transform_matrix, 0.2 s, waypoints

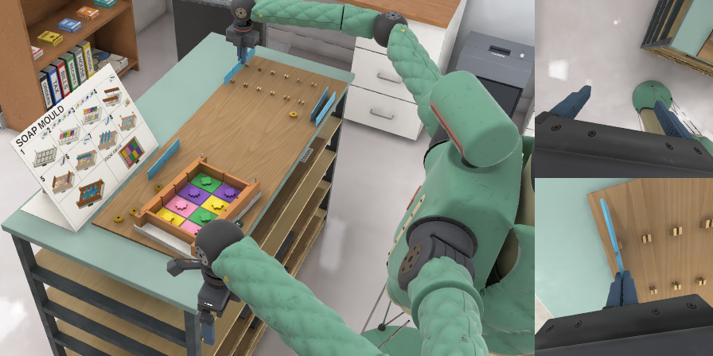R 854 -663 66, 0 0 -100, -99 12 0, 2. L 467 507 264, 0 0 -100, 0 -100 0, 110. Base. Camera 202 1159 1289, 20 -70 -68, -95 -32 5
right matrix: -0.117 -0.993 0.001 0.854 -0.993 0.117 0.002 -0.663 -0.003 -0.001 -1.000 0.066; gripper: 0.002
left matrix: 1.000 0.000 -0.003 0.467 0.000 -1.000 0.000 0.507 -0.003 0.000 -1.000 0.264; gripper: 0.110
base: 0.000 0.000 0.000

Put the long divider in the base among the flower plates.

right matrix: -0.119 -0.993 0.005 0.841 -0.993 0.119 -0.001 -0.593 0.000 -0.005 -1.000 0.126; gripper: 0.000
left matrix: 1.000 0.000 -0.001 0.467 0.000 -1.000 -0.001 0.508 -0.001 0.001 -1.000 0.264
